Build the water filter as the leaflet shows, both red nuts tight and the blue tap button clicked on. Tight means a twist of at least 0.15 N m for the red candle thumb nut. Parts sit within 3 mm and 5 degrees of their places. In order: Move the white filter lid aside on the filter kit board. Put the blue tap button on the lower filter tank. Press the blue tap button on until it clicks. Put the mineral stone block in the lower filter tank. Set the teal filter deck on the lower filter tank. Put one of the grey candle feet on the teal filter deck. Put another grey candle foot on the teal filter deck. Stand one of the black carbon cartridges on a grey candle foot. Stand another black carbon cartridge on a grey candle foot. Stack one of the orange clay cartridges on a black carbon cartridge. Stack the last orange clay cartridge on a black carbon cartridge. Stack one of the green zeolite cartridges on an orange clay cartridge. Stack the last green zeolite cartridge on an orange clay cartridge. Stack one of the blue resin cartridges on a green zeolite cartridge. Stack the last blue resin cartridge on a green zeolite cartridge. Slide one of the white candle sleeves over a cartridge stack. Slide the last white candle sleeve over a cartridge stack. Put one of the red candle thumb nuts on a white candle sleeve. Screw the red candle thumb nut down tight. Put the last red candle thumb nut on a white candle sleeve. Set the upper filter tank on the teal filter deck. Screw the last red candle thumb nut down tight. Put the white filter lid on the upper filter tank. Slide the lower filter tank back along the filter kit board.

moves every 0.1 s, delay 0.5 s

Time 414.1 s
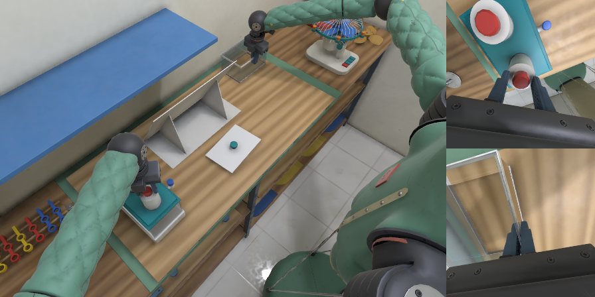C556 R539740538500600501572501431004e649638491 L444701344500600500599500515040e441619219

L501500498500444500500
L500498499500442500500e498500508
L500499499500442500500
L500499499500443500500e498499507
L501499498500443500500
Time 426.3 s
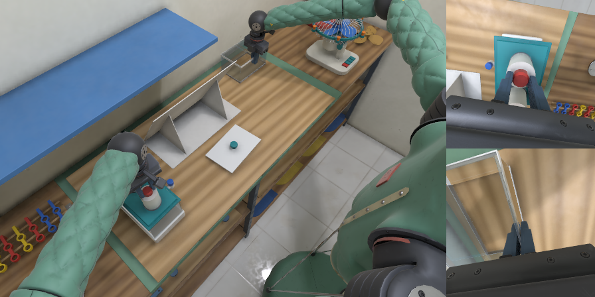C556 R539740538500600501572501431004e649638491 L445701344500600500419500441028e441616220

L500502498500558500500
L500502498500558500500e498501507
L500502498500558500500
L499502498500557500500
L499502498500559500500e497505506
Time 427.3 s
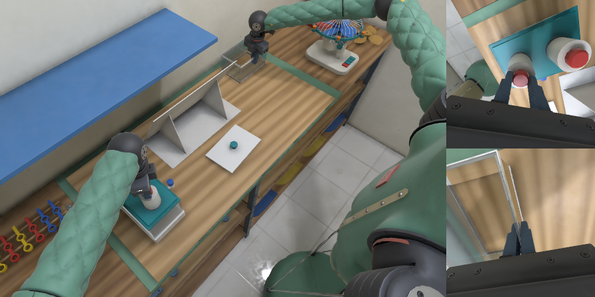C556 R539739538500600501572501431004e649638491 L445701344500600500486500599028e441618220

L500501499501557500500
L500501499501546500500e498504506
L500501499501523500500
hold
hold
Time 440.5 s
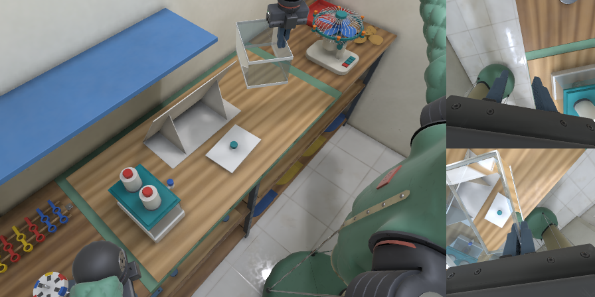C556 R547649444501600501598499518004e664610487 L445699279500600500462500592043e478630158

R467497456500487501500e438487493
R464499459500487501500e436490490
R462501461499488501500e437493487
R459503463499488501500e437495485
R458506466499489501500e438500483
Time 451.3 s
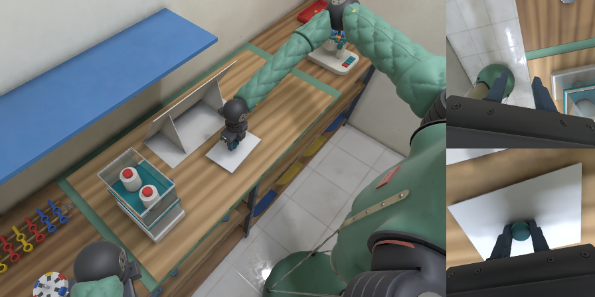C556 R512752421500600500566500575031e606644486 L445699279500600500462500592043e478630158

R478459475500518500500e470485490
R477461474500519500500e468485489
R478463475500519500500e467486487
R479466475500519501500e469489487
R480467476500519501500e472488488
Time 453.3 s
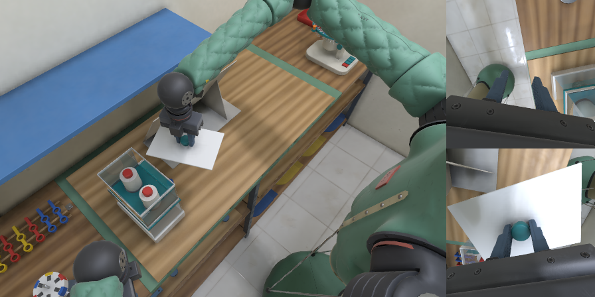C556 R471684376500600500593500464031e561611463 L445699279500600500462500592043e478630158

R463504475500509501500
R475507482
R488508491
R496505498
hold
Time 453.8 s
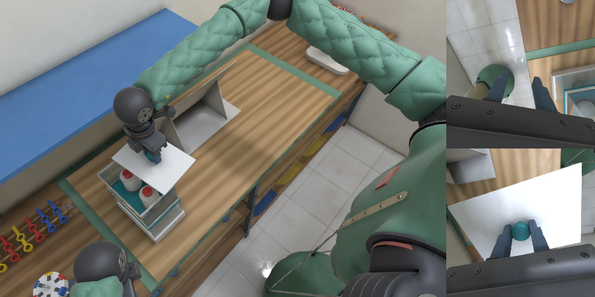C556 R448682360501600500576500435031e541609444 L445699279500600500462500592043e478630158

R502499501
hold
hold
hold
R502502500
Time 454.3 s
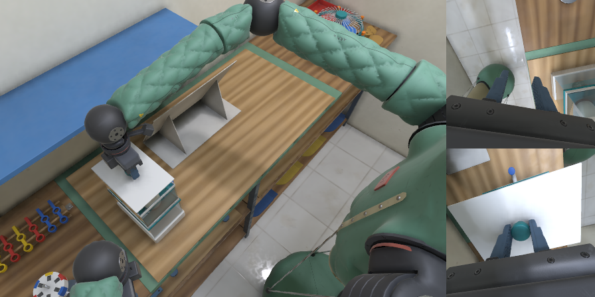C556 R436685352500600500571500429031e532612434 L445699279500600500462500592043e478630158

R502507500500501500500
R502511500
R502513500
R502511500
R502507500
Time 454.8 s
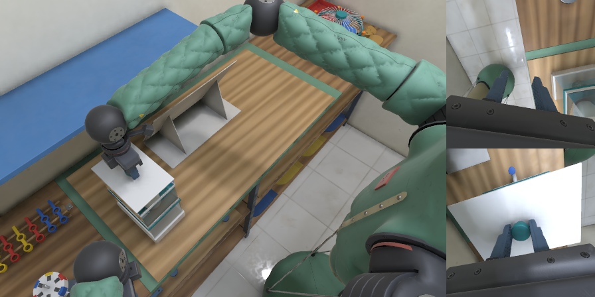C556 R436686352500600500571500430031e532613433 L445699279500600500462500592043e478630158

R502504501
R502503501
R501501500
hold
hold
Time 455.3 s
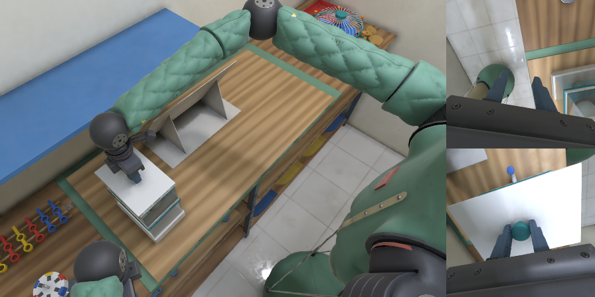C556 R436692352500600500570500429031e531616433 L445699279500600500462500592043e478630158

R502499500
R502499500499500500514
hold
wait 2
R502497500
R502492500
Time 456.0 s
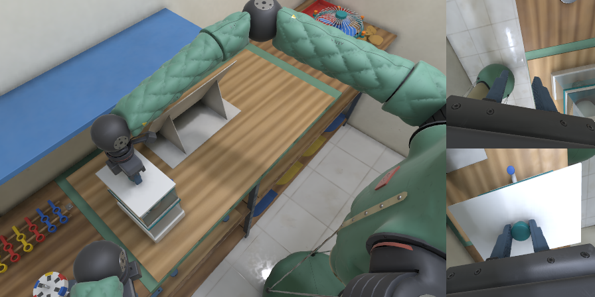C556 R436694352500600500571500429031e531617433 L445699279500600500462500592043e478630158

R502485500500500500535
R504473499501499500500
R508463497502496499500
R519463492502492498500
R530472486503488497500
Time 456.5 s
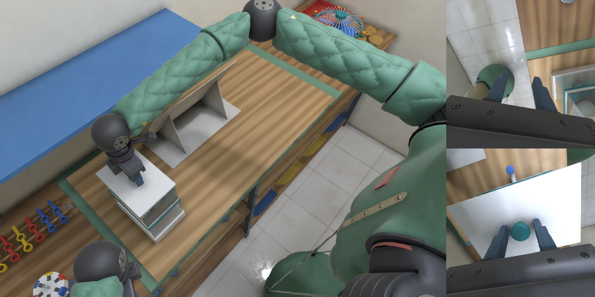C556 R436693352500600500571499429045e531617434 L445699279500600500462500592043e478630158

R538484482505484497500e498486493
R540495481506483496500e496490491
R539503481506482496500e494495490
R535508483506482496500
R532511485506482497500
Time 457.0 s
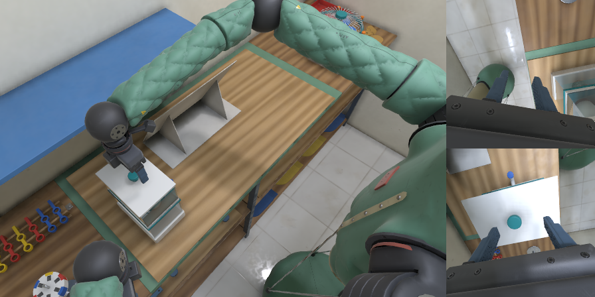C556 R441679349502600502576500435080e532610434 L445699279500600500462500592043e478630158

R531514486506482497500
R529516486506482498500
R525517487507483499500
R522520489507483499500
R518524491507482499500
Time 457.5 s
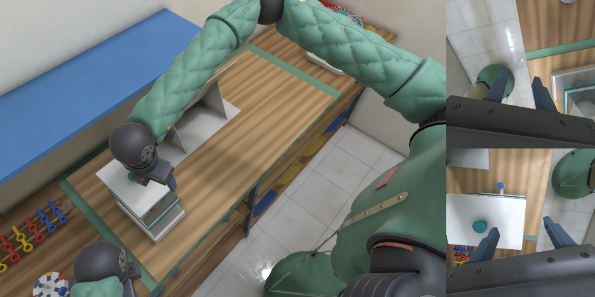C556 R459679340506599514592500462080e533603432 L445699279500600500462500592043e478630158

R513527493507482500500
R508529495507482500500
R504530496506482501500
R500531497506483501500
R497532498507482502500
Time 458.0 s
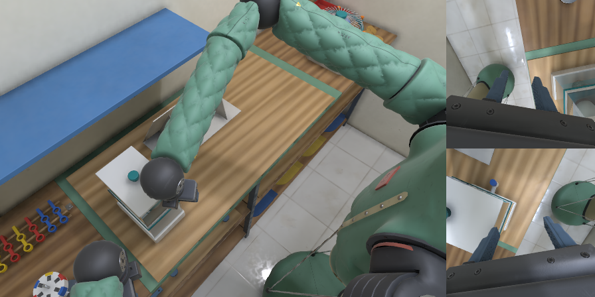C556 R472689333502596527600500493080e529603427 L445699279500600500462500592043e478630158

R494532499507482502500e488509481
R492532499506482503500
R490533499506483503500
R489535499506482504500
R487536500505482504500
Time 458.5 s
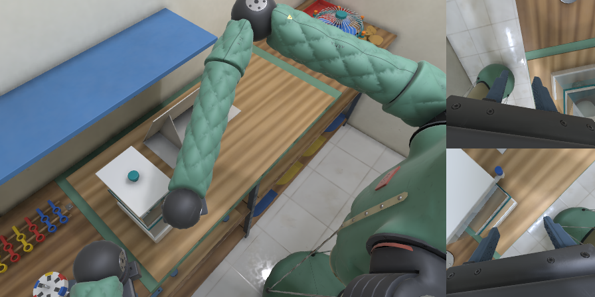C556 R474706331490592538597500526080e524606419 L445699279500600500462500592043e477630158

R487540499505482504500
R486543499505483504500
R487543499504486504500e494545496
R490542499502489504500e497552502
R495532500501494502500e501548506 Le497499503
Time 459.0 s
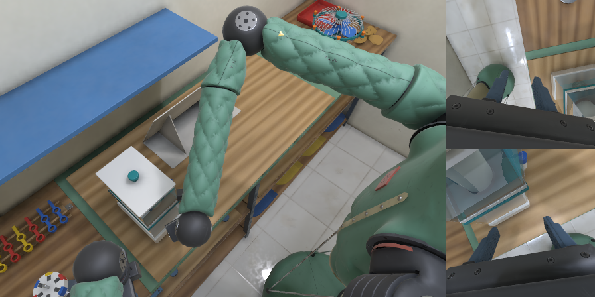C556 R468724330472586542583500556080e519611411 L445699279500600500462500592043e477630158

R498518500e503540507
R502509500e503528506
R501501500
hold
hold
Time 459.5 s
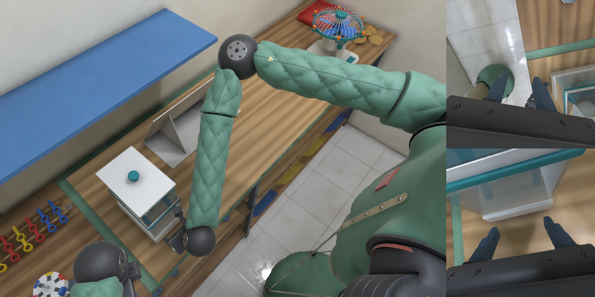C556 R461747330456581539566500575080e516628407 L445699279500600500462500592043e477630158

R498498504
R494498508500500501500
R493499509
R494499507
R494498506
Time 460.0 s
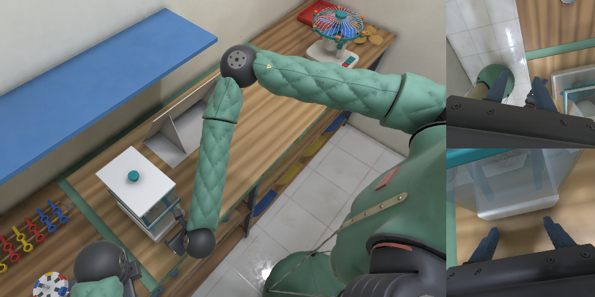C556 R461751330456581539566500575080e517637409 L445699279500600500462500592043e478630158

R493498506
R491498509
R487499514
R484499516
R484499517
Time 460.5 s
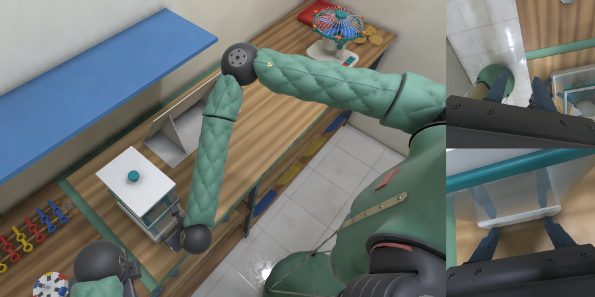C556 R457751333456581539566500575080e517637411 L445699279500600500462500592043e477630158

R484498517
R484498516
R484498516
R484498516
R485498516
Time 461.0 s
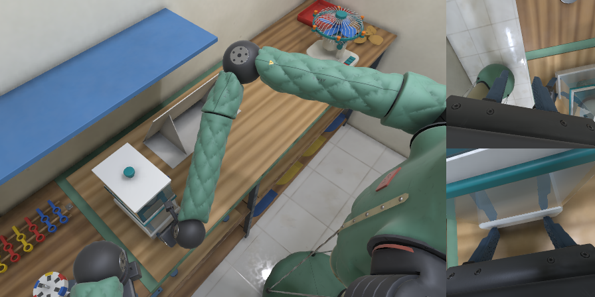C556 R452751337456581538566500575080e518637413 L445699279500600500462500592043e477630158

R486498514
R488498513
R490499510
R494498507
R497498505
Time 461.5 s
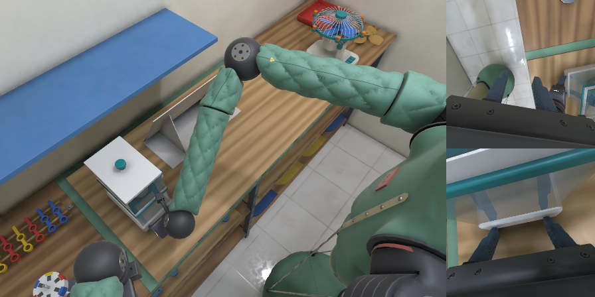C556 R445751343456581538566500575080e519636415 L445699279500600500462500592043e477630158

hold
hold
R502497500
R507496496
R516493487
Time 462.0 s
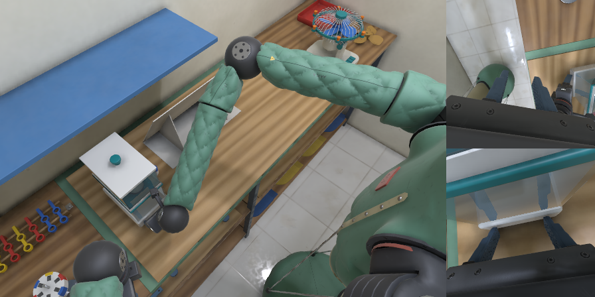C556 R441751347456581538566500575080e520636416 L445699279500600500462500592043e477630158

R523489480
R527482476
R527478477
R525473480
R522471483
R518469485
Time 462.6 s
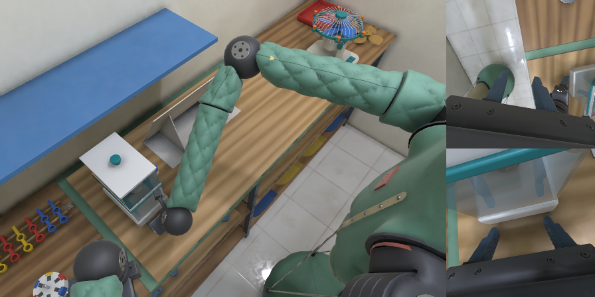C556 R445749344456581539566500575080e520635416 L444699280500600500462500592043e477630158

R516470488
R511476492
R508483495
hold
R502496500
